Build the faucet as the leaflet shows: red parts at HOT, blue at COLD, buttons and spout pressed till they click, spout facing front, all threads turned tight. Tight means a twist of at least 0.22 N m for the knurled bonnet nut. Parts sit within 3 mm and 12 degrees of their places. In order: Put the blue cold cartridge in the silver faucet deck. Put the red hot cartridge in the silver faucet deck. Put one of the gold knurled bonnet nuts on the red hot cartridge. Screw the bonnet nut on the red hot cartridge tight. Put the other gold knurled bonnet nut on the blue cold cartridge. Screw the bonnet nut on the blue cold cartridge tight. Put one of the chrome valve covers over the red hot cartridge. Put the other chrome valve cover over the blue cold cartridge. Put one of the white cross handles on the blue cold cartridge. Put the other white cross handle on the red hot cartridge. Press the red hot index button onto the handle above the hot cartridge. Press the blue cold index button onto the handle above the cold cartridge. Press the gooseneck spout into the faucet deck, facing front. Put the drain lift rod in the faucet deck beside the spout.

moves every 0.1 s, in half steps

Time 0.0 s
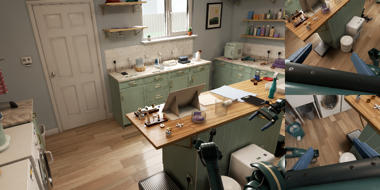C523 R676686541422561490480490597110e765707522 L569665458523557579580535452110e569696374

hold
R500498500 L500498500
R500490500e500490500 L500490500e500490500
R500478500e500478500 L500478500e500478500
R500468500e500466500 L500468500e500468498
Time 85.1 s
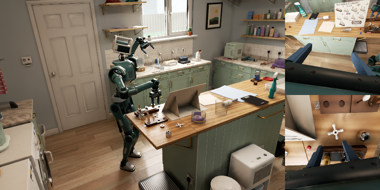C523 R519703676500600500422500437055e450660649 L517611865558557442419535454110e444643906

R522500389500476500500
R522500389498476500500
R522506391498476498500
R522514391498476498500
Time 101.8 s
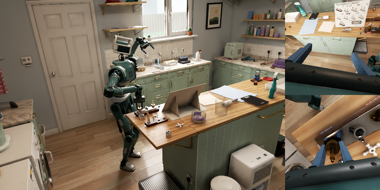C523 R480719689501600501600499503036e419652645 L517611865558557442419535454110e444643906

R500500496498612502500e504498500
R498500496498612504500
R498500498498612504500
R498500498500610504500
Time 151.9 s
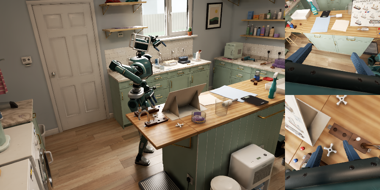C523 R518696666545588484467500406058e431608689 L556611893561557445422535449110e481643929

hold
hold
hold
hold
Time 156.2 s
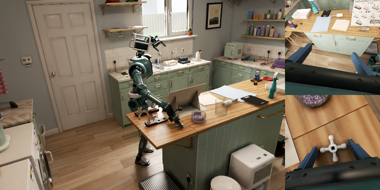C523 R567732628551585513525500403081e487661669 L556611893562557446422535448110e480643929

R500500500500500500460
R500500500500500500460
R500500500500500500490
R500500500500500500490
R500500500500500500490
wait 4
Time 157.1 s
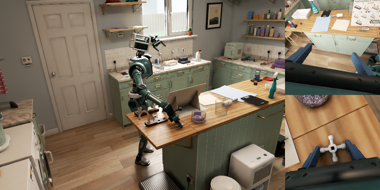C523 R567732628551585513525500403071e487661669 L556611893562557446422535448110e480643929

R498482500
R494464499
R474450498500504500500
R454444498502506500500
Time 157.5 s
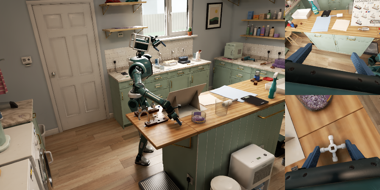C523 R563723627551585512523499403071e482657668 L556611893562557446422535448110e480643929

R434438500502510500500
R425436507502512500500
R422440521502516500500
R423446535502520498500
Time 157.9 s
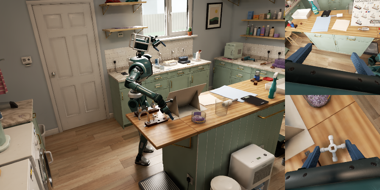C523 R548710630552585506512500401071e462643667 L556611893562557446422535448110e480643929

R429454552500524498500e405426526
R436460567502526500500
R445470577502526500500
R450478584502526500500
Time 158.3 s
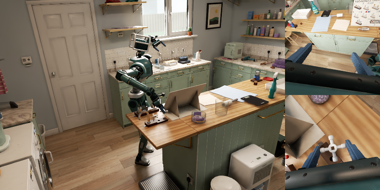C523 R534702645553585496493499400071e444627674 L556611893562557446422535448110e480643929

R456480588502528500500
R458480589502528500500e474420542
R461484583502526500500e484428541
R467486573502522500500e485446535
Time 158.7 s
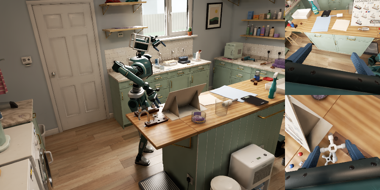C523 R525699663551585485473499404071e438610684 L556611893562557446422535448110e480643929

R477490558502518500500e484472527
R485494539502512498500
R490498519502506500500
hold
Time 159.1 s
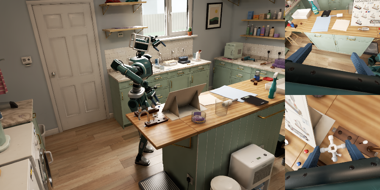C523 R522697670550585482466500406071e435606688 L556611893562557446422535448110e480643929

hold
hold
B500500499
B500501494
B501502485
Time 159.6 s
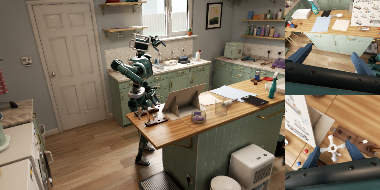C523 R522697669550585482466500406071e434606688 L556611893562557445422535448110e481643929

B502504473
B503506462
B504508453
B505509444
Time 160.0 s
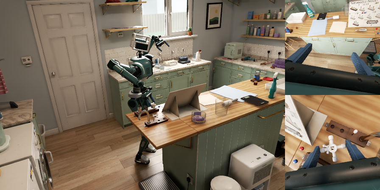C523 R511697668548585478458500409071e424606695 L565611887556557440418535456110e496643930

B506510436
B506511430
B507512426
B507513423
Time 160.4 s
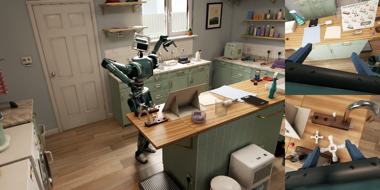C523 R488697667543585469441500419071e407606712 L584611872544557430410535473110e526643927

B507513421
B507512420
B507512422
B507512426
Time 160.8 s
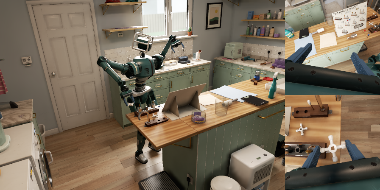C523 R457697674533585459422500438071e392606736 L604611846524557421406535497110e559643916

B506511431
B505510437
B505509445
B504507454
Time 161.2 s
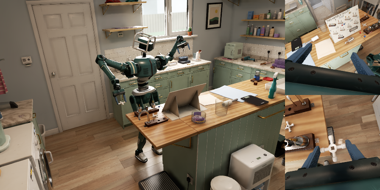C523 R436697684525585453411500454071e385606757 L613611825508557418408535515110e583643902

B503506463
B502504474
B501502485
hold
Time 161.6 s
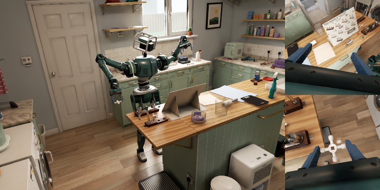C523 R428697689520585451408500462071e383606766 L616611815501557418409535523110e592643895

hold
hold
hold
hold
hold
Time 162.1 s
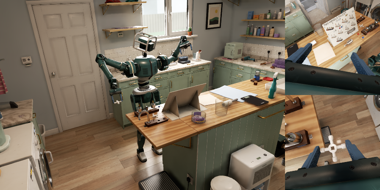C523 R428697689520585451408500462071e383606766 L616611815501557418409535523110e592643895

R522500500
R546500498500498500500
R572500498500496500500
R589502498500496500500
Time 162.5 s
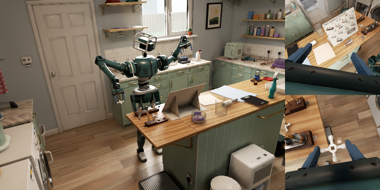C523 R434697689521585452408500461071e381612762 L616611815501557418409535523110e592643895

R601502497500496500500
R607502495500496500500
R609502496500496500500
R609502498500496500500
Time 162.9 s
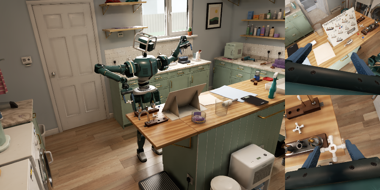C523 R459698688522585452409500458071e381630744 L616611815501557418409535523110e592643895

R600500499500496500500
R589502498500496500500
R560510497
R534518499
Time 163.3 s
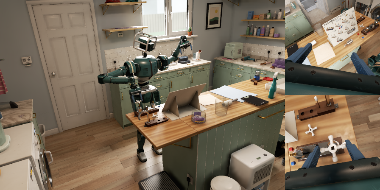C523 R477698688523585453410501456071e391650726 L616611815501557418409535523110e592643895

R514514501
hold
hold
hold
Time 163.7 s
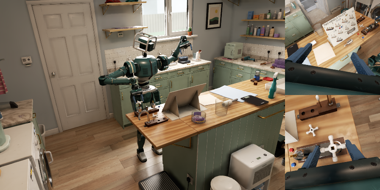C523 R479700687523585453410501457071e392652725 L616611815501557418409535523110e592643895

R500512498500498500500
R500524496
R500526498
R500522500
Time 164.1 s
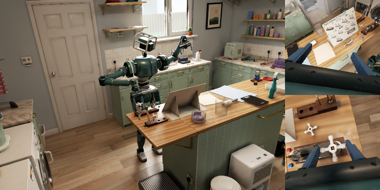C523 R479704687524585453410501456071e392653725 L616611815501557418409535523110e592643895

R500522500
R500522500
R500514500
hold
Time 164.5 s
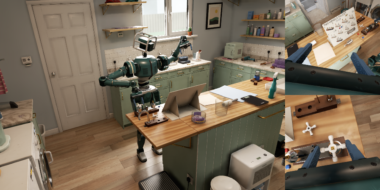C523 R479708687524585452410500456071e392654725 L616611815501557418409535523110e592643895

hold
R500504502502500500515
hold
hold
hold
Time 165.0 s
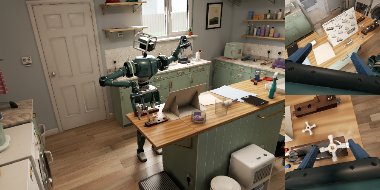C523 R479709687524585453410501456086e392654725 L616611815501557418409535523110e592643895

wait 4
R500498498
hold
hold
hold
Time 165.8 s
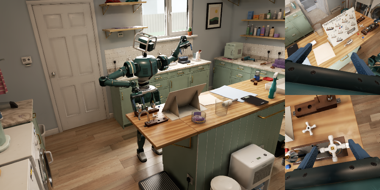C523 R479708687524585453410501456086e392654725 L616611815501557418409535523110e592643895

R502480500
R508460497500498502504
R533456487504494504500
R565468474506490505500
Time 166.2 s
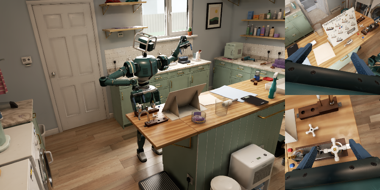C523 R482702686524586454411500454090e395656722 L616611815501557418409535523110e592643895

R587494466510486505500
R594520462509484507500e597552442
R589546466509484507500e592542454
R583562469507486507500e585544469
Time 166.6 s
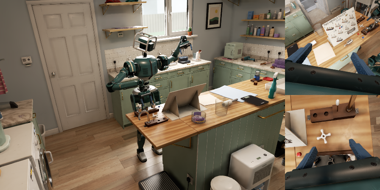C523 R501705678524590464417500445090e415667710 L616611815501557418409535523110e592643895

R571570472506488505500e574540480
R560568475506488505500
R544554482504492502500
R529538489502494502500
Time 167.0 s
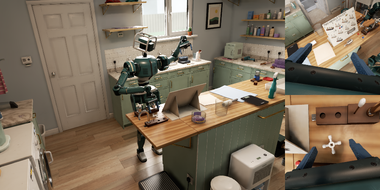C523 R515718673524593471422500438090e429674707 L616611815501557418409535523110e592643895

R513520493
hold
R500500500
hold
hold
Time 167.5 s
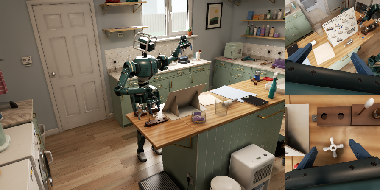C523 R517721672523593471423500437090e431675707 L616611815501557418409535523110e592643895

hold
R500516504
R499530508
R499540506
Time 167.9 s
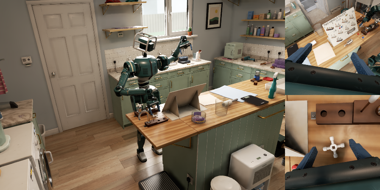C523 R517725673523593471422500437090e431676707 L616611815501557418409535523110e592643895

R500542502
R500536500
R500526500
R500512500
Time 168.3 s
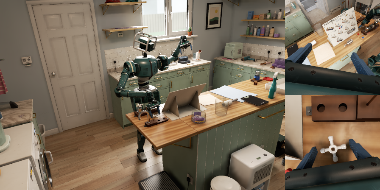C523 R517732673523593471422500437090e431679709 L616611815501557418409535523110e592643895

hold
hold
R498500500500500500460
R500500500500500500460
R500500500500500500460
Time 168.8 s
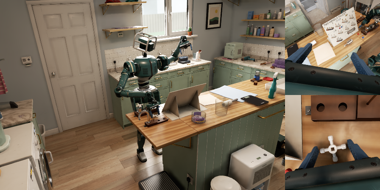C523 R516732673523593471422500437081e431679709 L616611815501557418409535523110e592643895

R500500500500500500460
R500500500500500500490
R500500500500500500490
R500500500500500500490
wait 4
R499480506500502500500
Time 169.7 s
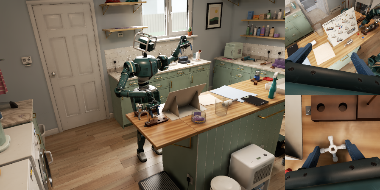C523 R516732673523593471422500437071e431679709 L616611815501557418409535523110e592643895

R499458514500504500500
R498436524500506500500
R497420534500508500500
R496410542500508500500
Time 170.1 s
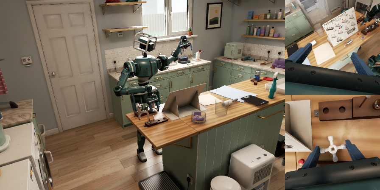C523 R516717679522592469419500441071e430676708 L616611815501557418409535523110e592643895

R494408548502510500500
R493414556502512500500
R492424566500514502500
R491450576500516502500
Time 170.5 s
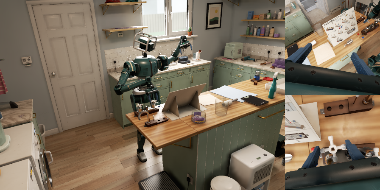C523 R514699692519592467414500449071e432671705 L616611815501557418409535523110e592643895

R491480578502518500500e519490492
R493504558502514500500e511488493
R495516534e504496498
R499514516
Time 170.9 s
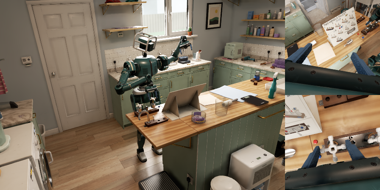C523 R513700702517593466410500455071e434670704 L616611815501557418409535523110e592643895

R500506504500502500500
hold
R500500500
R500502502
R500512504
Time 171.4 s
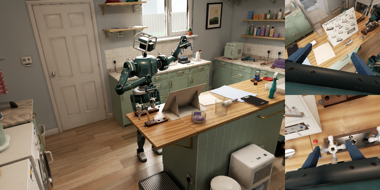C523 R513701703516593466410500456071e434671704 L616611815501557418409535523110e592643895

R502524504
R500528502
R500526502
R500522500
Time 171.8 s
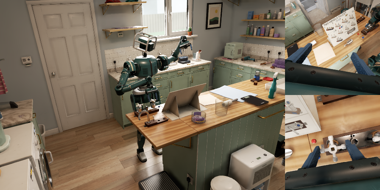C523 R513706704517593466410500456071e433673705 L616611815501557418409535523110e592643895

R500522500
R500514500
hold
hold
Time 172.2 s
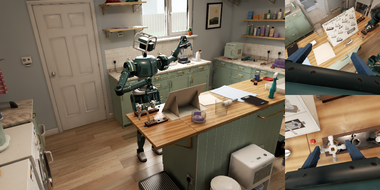C523 R513708704517593466410500456071e433674706 L616611815501557418409535523110e592643895

R500502500502500500515
hold
R500502500500500500500
hold
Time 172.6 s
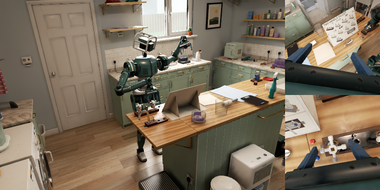C523 R513709704517593466410500456086e433674706 L616611815501557418409535523110e592643895

hold
hold
R500478500
R502456500500502500460
R514444499498510500460e532464477
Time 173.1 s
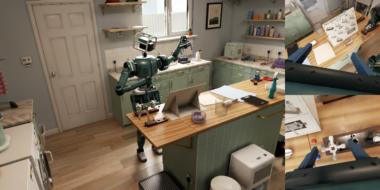C523 R513704704516593466410500457080e434672705 L616611815501557418409535523110e592643895

R526446500496520500460e551448468
R538464501494530499500e569452472
R544484504492536497500e574458478
R544494504492538497500e576458485
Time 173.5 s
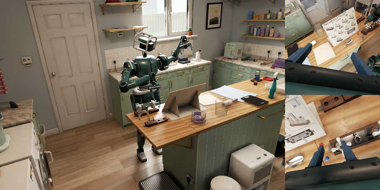C523 R521696704510591460403500476044e447663699 L616611815501557418409535523110e592643895

R544498502492538499500e577460491
R546504504492538499500e581462497
R544514504492538499500e580462503
R542542504492536499500e576470509
